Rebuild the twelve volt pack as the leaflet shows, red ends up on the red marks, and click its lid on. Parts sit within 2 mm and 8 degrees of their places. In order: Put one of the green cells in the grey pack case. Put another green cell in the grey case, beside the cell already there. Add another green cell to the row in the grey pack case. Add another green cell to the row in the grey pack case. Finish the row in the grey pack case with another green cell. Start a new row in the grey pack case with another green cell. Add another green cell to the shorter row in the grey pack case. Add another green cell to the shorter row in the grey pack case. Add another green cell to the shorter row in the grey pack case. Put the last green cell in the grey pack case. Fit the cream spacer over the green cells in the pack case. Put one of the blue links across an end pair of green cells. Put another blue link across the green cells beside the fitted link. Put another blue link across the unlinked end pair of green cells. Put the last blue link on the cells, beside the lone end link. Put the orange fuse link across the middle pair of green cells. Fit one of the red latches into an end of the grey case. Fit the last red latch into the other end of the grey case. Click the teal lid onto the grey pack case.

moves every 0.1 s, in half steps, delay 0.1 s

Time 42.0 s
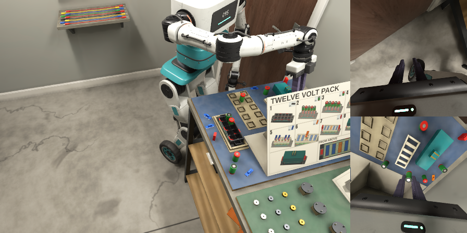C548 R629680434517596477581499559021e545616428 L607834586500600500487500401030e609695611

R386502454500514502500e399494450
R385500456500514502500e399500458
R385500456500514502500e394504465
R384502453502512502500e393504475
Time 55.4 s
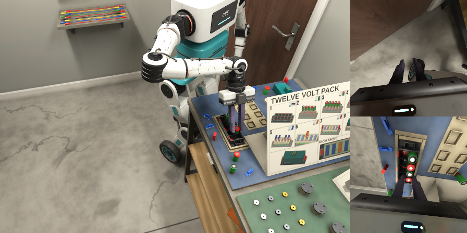C548 R565695403511591460596500527025e485624414 L607834586500600500487500401030e610695611

R527454520506512503500e545468497
R557462539512522504507
R578478555518532503500
R589494565522540501500
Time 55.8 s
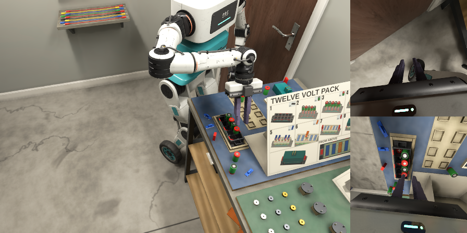C548 R571686407506593464598500518025e494619413 L607834586500600500487500401030e610695611

R593502567524546502500
R594504569525548498500
R594504569527550494500e597504527
R593502567528552492500
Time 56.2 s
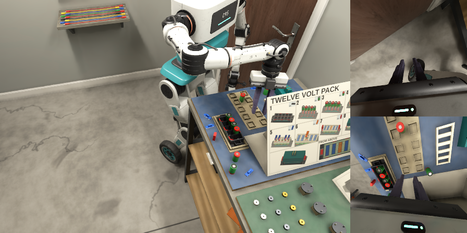C548 R591685421496598481599500484032e521618416 L607834586500600500487500401030e610695611

R595502565526554488500
R595502563525554486500
R598500562525554482500
R600500562523554479500e541512525
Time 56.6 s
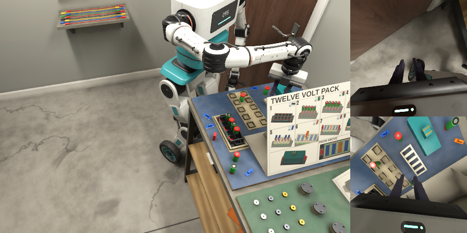C548 R612686435500600501584501447032e538621422 L607834586500600500487500401030e609695610

R602500562520552479500e538510526
R604500563516550476500e540510529
R606500559514548476500
R606498557512544478500
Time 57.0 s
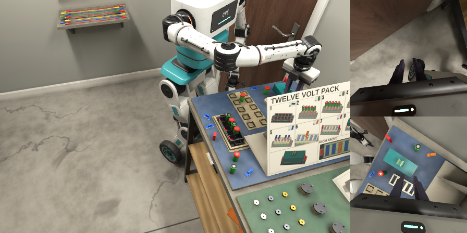C548 R635686449518597513557501418032e548624429 L607834586500600500487500401030e609695611

R599500554509538479500
R584508546505530483500
R558518529502520486500
R532522515500512490500e512506512
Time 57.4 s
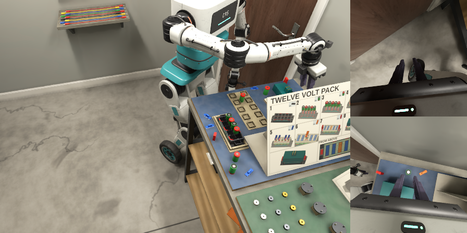C548 R656687461535593513531501405032e558627438 L607834586500600500487500401030e610695611

R512516502
hold
hold
R500500500
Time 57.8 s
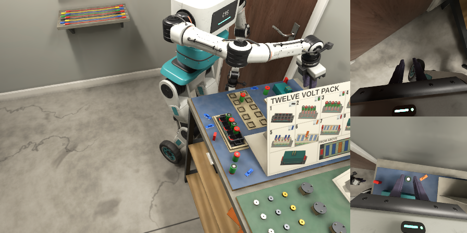C548 R660690462539591510526500403032e560628440 L607834586500600500487500401030e609695611

R500502500
R500514500
R500528500
R500530500
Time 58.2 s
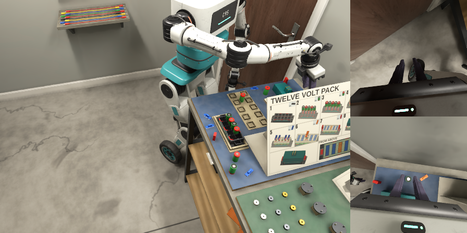C548 R660692463539591510526500403032e560628440 L607834586500600500487500401030e610695611

R500526500
R500516500
hold
hold
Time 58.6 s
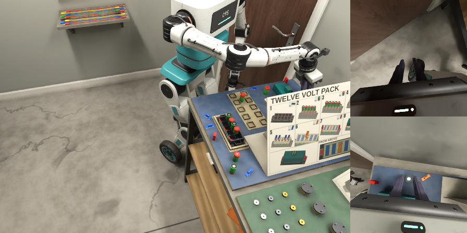C548 R660697462539591510526500403032e560631440 L607834586500600500487500401030e610695611

R500500500502498500468
hold
R500500500500500500500
hold
hold
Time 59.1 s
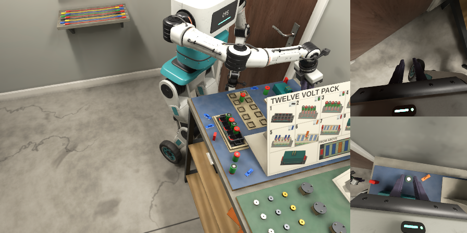C548 R660697463539591511527500404028e560632440 L607834586500600500487500401030e610695611

hold
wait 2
R500480498500504500500
R499456496500508500500
R489430490500514500500
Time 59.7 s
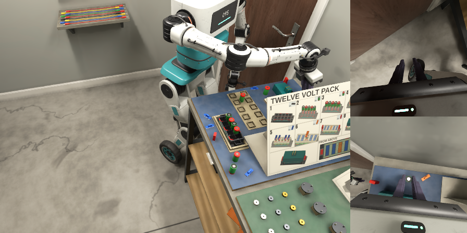C548 R660693462540591510525500403021e560629439 L607834586500600500487500401030e610695611

R474420482500520500500e479448479
R448436459500528500500e454450456
R422466441500534502500e432464441
R410488429502538502500e421478437
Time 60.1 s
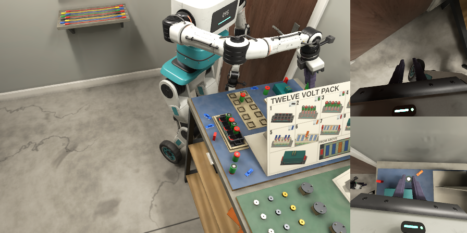C548 R654680458541591504511499401021e554621434 L607834586500600500487500401030e609695611

R406498429502540502500e416482442
R404502428502544502500
R404502428500546502500
R404502428500548502500
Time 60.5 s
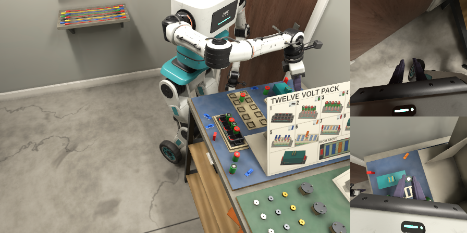C548 R633678443540591492480500402021e536617422 L607834586500600500487500401030e609695611

R402502428500548502500e421490472
R402502426500548502500e423488478
R402502428502548502500
R402502428502546502500
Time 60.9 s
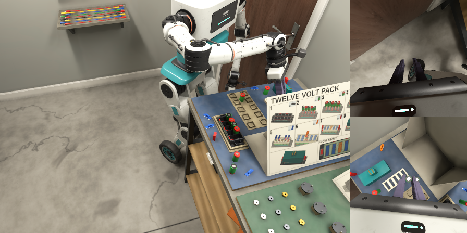C548 R612678428535591478447500415021e518615416 L607834586500600500487500401030e609695611

R402500428500544502500
R402500430500542502500
R402500430500540502500e421504498
R402502430500538502500e419506501
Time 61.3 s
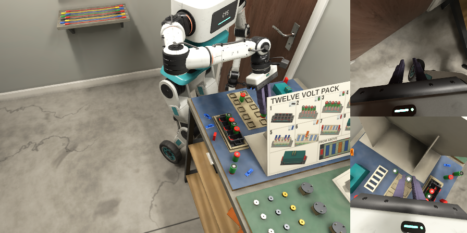C548 R591678413526591469422501437021e501617413 L607834586500600500487500401030e610695611

R405504433500532502500e420510506
R423518446500524502500
R445534463500518502500
R471540481
